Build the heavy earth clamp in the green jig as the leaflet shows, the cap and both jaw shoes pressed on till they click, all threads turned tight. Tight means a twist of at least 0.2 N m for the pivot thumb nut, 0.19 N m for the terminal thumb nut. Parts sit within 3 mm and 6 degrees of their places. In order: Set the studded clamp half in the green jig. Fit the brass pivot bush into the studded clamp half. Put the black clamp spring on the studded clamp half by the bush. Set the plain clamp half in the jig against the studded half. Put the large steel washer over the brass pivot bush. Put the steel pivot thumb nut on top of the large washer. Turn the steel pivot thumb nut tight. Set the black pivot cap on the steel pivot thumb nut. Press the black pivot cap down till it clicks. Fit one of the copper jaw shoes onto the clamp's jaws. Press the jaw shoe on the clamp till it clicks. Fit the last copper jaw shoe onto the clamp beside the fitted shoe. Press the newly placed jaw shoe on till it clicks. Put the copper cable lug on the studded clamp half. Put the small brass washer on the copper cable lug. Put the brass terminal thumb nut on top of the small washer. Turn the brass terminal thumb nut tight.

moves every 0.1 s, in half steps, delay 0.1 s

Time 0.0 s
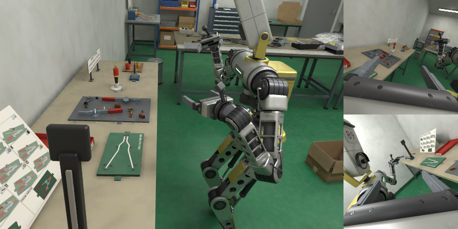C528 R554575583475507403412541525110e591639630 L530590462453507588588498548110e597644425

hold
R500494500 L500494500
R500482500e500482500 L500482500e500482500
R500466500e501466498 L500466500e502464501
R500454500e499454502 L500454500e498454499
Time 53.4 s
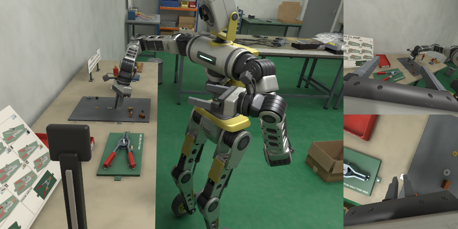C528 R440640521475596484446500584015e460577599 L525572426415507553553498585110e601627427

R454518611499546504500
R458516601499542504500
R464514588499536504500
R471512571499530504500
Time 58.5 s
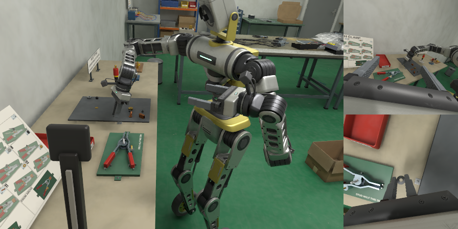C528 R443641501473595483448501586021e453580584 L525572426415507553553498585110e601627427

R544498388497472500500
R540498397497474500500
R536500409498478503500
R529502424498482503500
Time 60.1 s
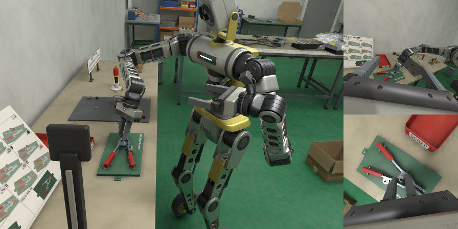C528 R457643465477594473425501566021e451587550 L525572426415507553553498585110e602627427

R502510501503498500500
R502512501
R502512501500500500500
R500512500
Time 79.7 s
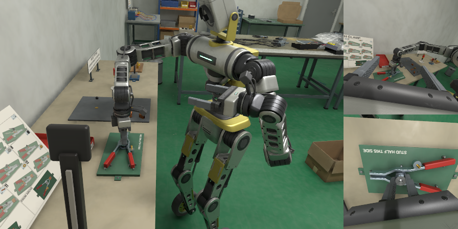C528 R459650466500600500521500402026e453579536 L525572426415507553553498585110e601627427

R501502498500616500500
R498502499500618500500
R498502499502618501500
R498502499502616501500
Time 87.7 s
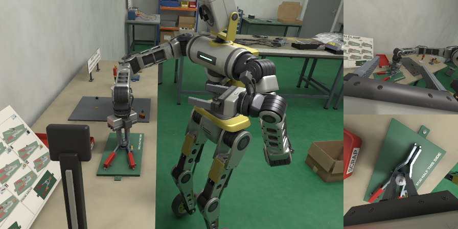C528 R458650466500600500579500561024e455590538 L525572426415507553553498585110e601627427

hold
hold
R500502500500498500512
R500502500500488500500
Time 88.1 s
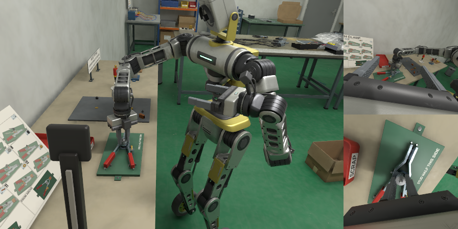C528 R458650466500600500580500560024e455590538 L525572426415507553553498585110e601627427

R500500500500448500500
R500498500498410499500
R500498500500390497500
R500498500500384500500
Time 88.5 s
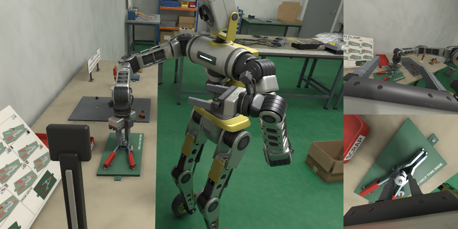C528 R458650466500600500534500594036e454589538 L525572426415507553553498585110e601627427

R501498498500384500500
R502498501500384500500
R500498500500382500500
R500500500500382500500
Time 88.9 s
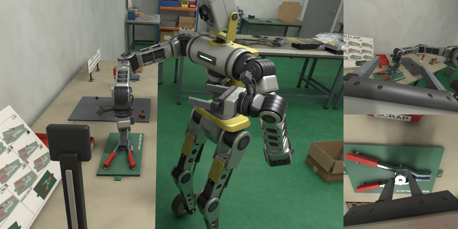C528 R458650466500600500459500591036e454586538 L525572426415507553553498585110e601627427

R500500500498384499500
R500500500498384499500
R500500500500382500500
R500500500500382500500
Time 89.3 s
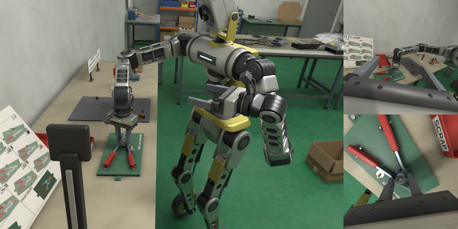C528 R458650466500600500404500526036e453584538 L525572426415507553553498585110e601627427

R498500499500384500500
R498500499500384500500
R500500500500384500500
R502500501500382500500
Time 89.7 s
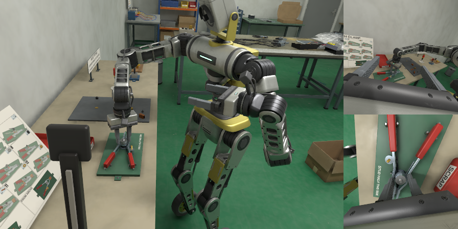C528 R458650466500600500418500442036e453582537 L525572426415507553553498585110e601627427

R500500500498382499500
R500500500501384498500
R500500500500384500500
R500500500500382500500
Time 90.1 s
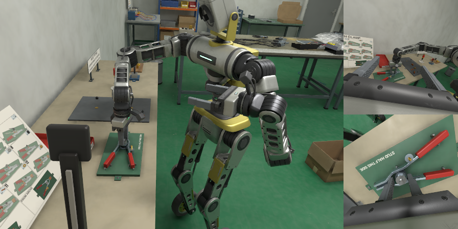C528 R458650466500600500493500400036e453581537 L525572426415507553553498585110e601627427

R499500502500382500500
R500500500500384500500
R500500500500384500500
R500500500500392500500
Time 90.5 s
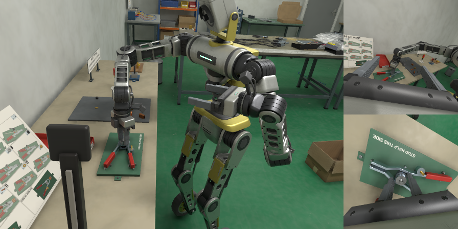C528 R458650466500600500580500440036e452579537 L525572426415507553553498585110e601627427

R500500500501432498500
R500500500501476498500
R500500500500496500500
hold
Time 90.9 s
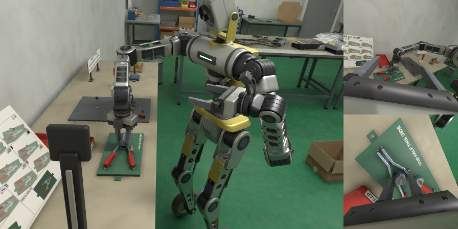C528 R458650466500600500594500467036e453579536 L525572426415507553553498585110e601627427

R500500500500502500464
hold
R500500500499512502500
R500500500499550502500
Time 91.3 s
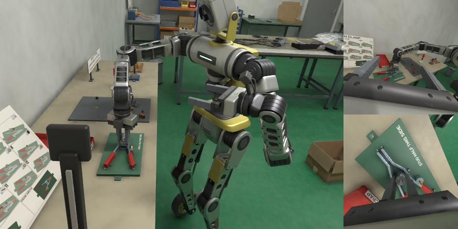C528 R458650466500600500593500463025e452579536 L525572426415507553553498585110e601627427

R501502498500590500500
R501502498500610500500e501498496
R501502498500616500500
R501502498500618500500
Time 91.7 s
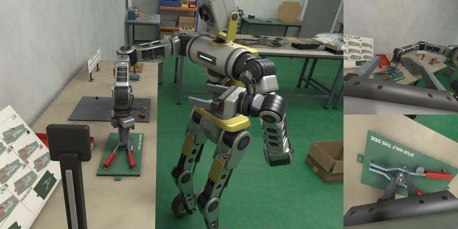C528 R458650466500600500551500414025e453579536 L525572426415507553553498585110e601627427

R501502498500618500500
R501502498500616500500
R500502497500616500500
R500502497500616500500
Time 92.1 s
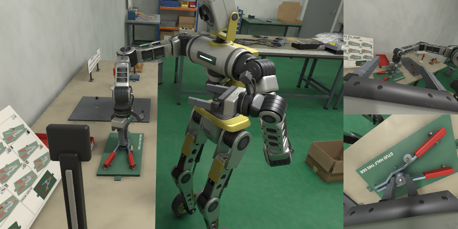C528 R458650466500600500466500406025e453580536 L525572426415507553553498585110e601627427

R500502497500618500500
R498502499500618500500
R498502499500616500500
R498502499499616502500
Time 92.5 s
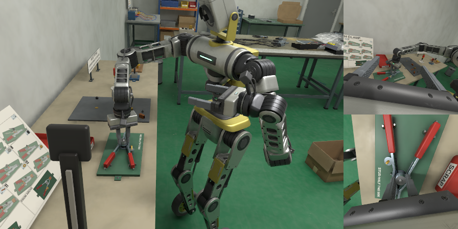C528 R458650466500600500406500466025e453582536 L525572426415507553553498585110e601627427

R498502499499618502500
R500502500500618500500
R500502500500618500500
R500502500500616500500
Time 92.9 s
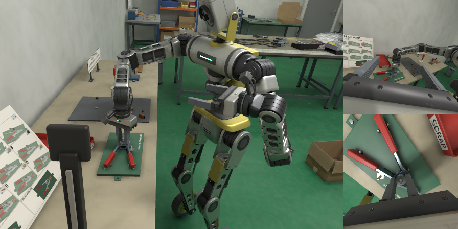C528 R458650466500600500414500552025e453584537 L525572426415507553553498585110e601627427

R499502502500616500500
R499502502500618500500
R499502502500618500500
R499502502500616500500
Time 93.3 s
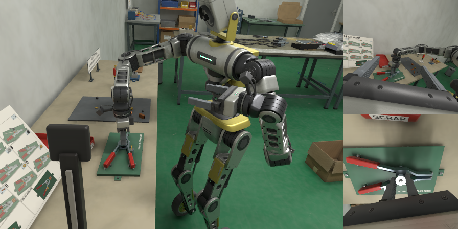C528 R458650466500600500486500599025e454586537 L525572426415507553553498585110e601627427

R499502502502616501500
R502502501502618501500
R502502501500610500500
R500502500500568500500
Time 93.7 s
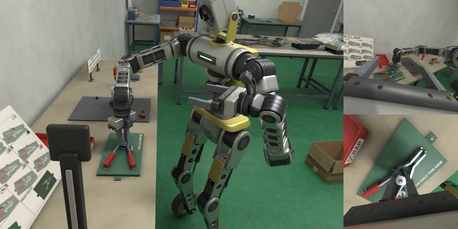C528 R458650466500600500574500568025e455590538 L525572426415507553553498585110e601627427

R500502500500524500500
hold
hold
R500502500500498500511
R500502500500488500500
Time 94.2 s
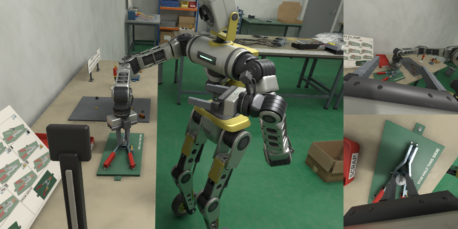C528 R458650466500600500580500559025e455591538 L525572426415507553553498585110e601627427

R500502500500454500500
R500500500500416500500
R500498500500398500500
R500498500500394500500
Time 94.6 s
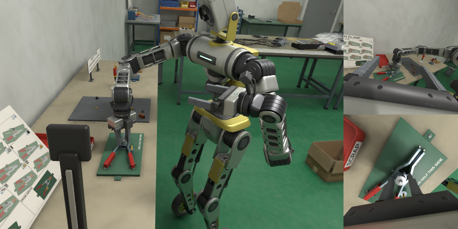C528 R458651466500600500556500583036e455590538 L525572426415507553553498585110e601627427

R501498498498392499500
R503500500500392500500
R500500500500392500500
R500500500500392500500
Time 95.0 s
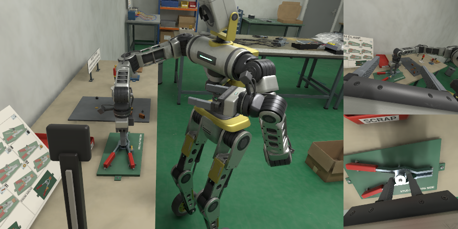C528 R458650466500600500469500595036e454586538 L525572426415507553553498585110e601627427

R500500500500392500500
R500500500500392500500
R500500500500392500500
R500500500500392500500
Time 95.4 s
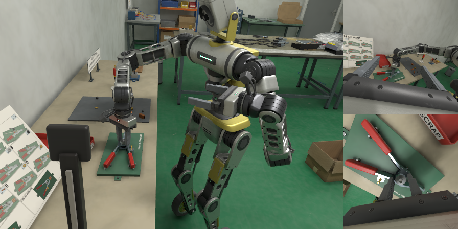C528 R458650466500600500414500551036e453585537 L525572426415507553553498585110e601627427

R500500500500392500500
R500500500500392500500
R500500500500392500500
R500500500501392498500
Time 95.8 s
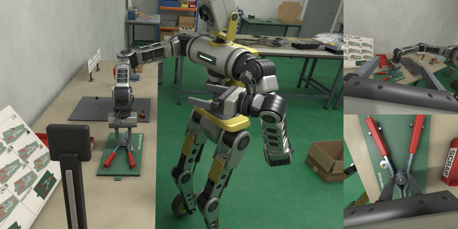C528 R458650466499600500404499472036e453583537 L525572426415507553553498585110e601627427

R500500500501394498500
R500500500500394500500
R500500500500392500500
R500500500500392500500
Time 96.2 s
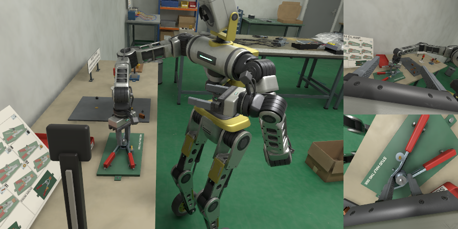C528 R458651466500600500454500411036e453581537 L525572426415507553553498585110e601627427

R500500500500392500500
R500500500500392500500
R500500500500392500500
R500500500500400500500
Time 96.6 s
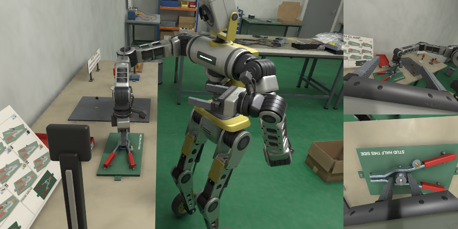C528 R458651466500600500533500406036e453580536 L525572426415507553553498585110e601627427

R500500500500436500500
hold
hold
hold
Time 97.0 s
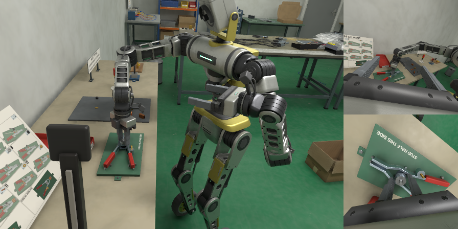C528 R458651466500600500573500432036e453579536 L525572426415507553553498585110e601627427

R500500500501502498464
R500500500501512498500
R500500500501548498500
R500500500500584500500
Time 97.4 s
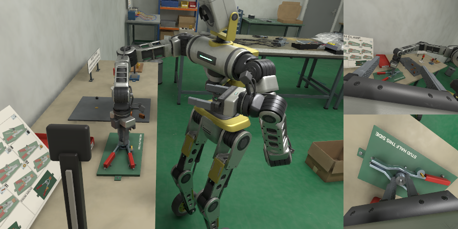C528 R458651466500600500567500426024e453579536 L525572426415507553553498585110e601627427

R501502498502602501500
R501502498502608501500e502500494
R501502498500610500500
R500502497500610500500
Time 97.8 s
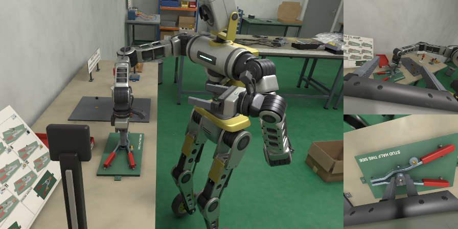C528 R458651466500600500486500401024e453580536 L525572426415507553553498585110e601627427

R500502497502610501500
R498502499502610501500
R498502499500610500500
R498502499500610500500
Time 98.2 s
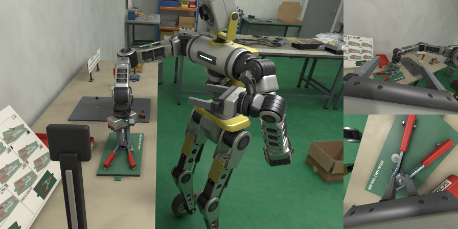C528 R458651466500600500424500435024e453581536 L525572426415507553553498585110e602627427

R498502499500610500500
R498502499502610501500
R498502499502610501500
R498502499500610500500
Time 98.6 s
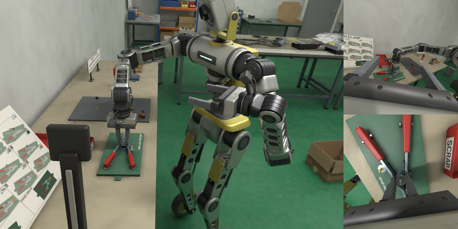C528 R458651465500600500401500512024e454583536 L525572426415507553553498585110e602627427

R498502499500610500500
R497502500502610501500
R497502500502612501500
R497502500502604501500
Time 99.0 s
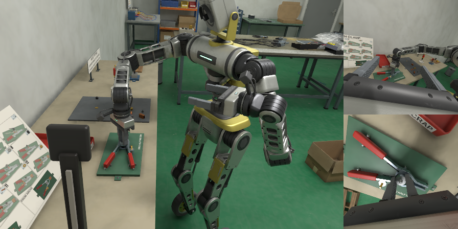C528 R458651466501600500442500581024e454585537 L525572426415507553553498585110e601627427

R497502500502564501500
hold
R498502499502504501500
hold
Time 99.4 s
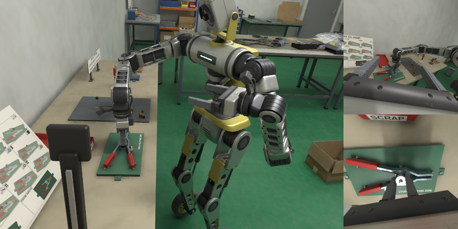C528 R458651466501600500477500597024e454587537 L525572426415507553553498585110e602627427

hold
R498502499500514500500
R497502500500526500500
R497502500500532500500
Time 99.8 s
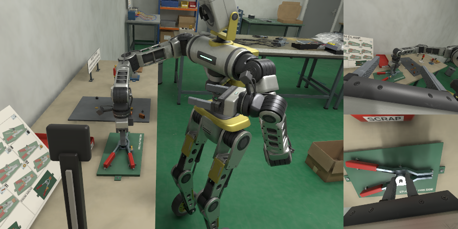C528 R458651466501600500488500599024e454587537 L525572426415507553553498585110e602627427

R497502500502532501500
R497502500502532501500
R497502500500534500500
R497502500500534500500
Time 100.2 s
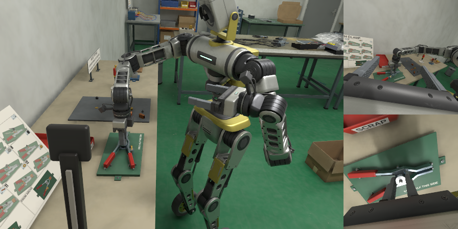C528 R458651466500600500509500600024e454588537 L525572426415507553553498585110e602627427

R497502500502532501500
R497502500502526501500
R500500500500490500500
hold
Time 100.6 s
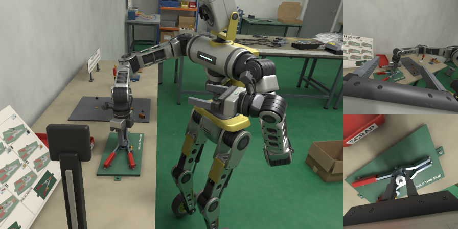C528 R458651466500600500523500597024e455588538 L525572426415507553553498585110e602627427

hold
hold
hold
R500500500500498500512
hold
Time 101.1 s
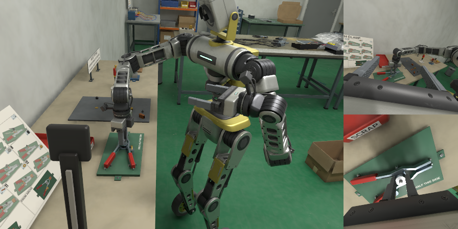C528 R458651466500600500520500598025e454588538 L525572426415507553553498585110e601627427

hold
hold
R500490500
R500470500
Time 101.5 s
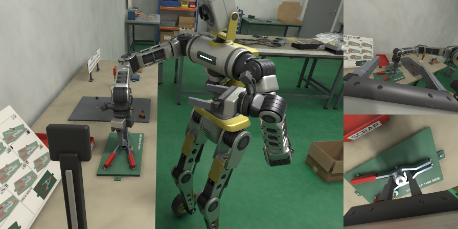C528 R458650466500600500519500598036e454588538 L525572426415507553553498585110e601627427

R498448503
R493432512
R486436529500500503500
R475460554501500506500
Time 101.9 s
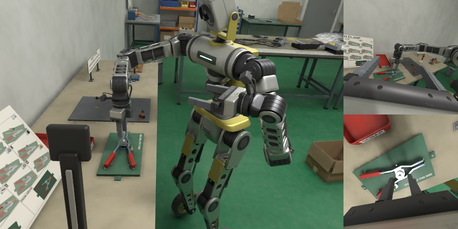C528 R456637469499600500519500598036e452582541 L525572426415507553553498585110e601627427

R462484577501500506500
R452502597501500508500
R448510609503500510500
R447514613503500510500
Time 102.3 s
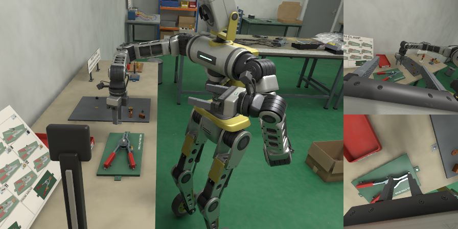C528 R448636486494600501519501598036e449580555 L525572426415507553553498585110e601627427

R447512613503498510500
R444512613504498511500
R444514613503500512500
R446514612502500511500
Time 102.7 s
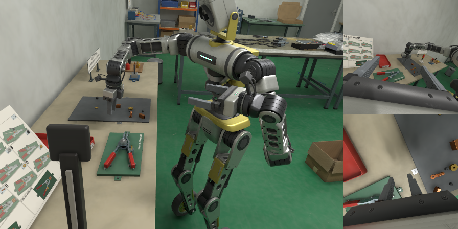C528 R435638511486599502518500598036e451579578 L525572426415507553553498585110e601627427

R446512612503500510500
R446512612503500510500
R446512612502500511500
R446512612502500511500
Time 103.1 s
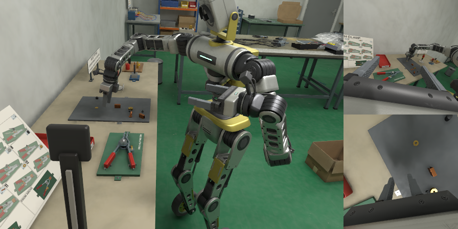C528 R423641535478597504518500598036e459576598 L525572426415507553553498585110e601627427

R446510612502500511500
R446510612502500511500
R447510610504500511500
R451510601503500510500
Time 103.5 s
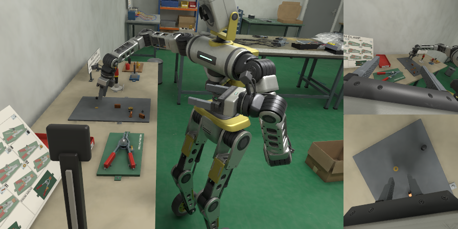C528 R410644563469595505518500598036e471572614 L525572426415507553553498585110e601627427

R458510589501500508500
R466508572501500508500
R475506554
R483502535502500504500
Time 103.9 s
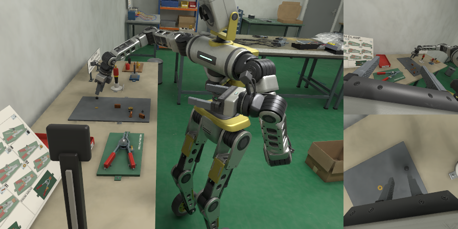C528 R403646578464593506518500598036e475570617 L525572426415507553553498585110e601627427

R490500520
R496500509
hold
hold
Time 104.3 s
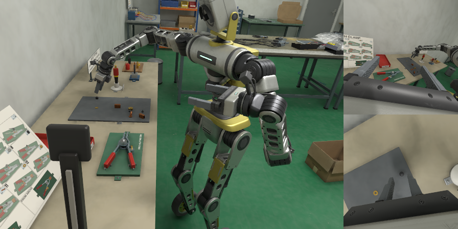C528 R401646582463593507518500598036e476569618 L525572426415507553553498585110e602627427

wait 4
R497512500499502502494
R495524504
R491534506500502500500
R489538504
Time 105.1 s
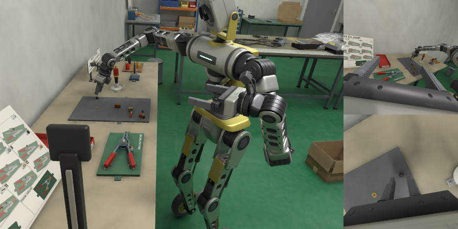C528 R399650583463592507519501598030e474571617 L525572426415507553553498585110e602627427

R489536504
R490528503
R492518501
R494510501
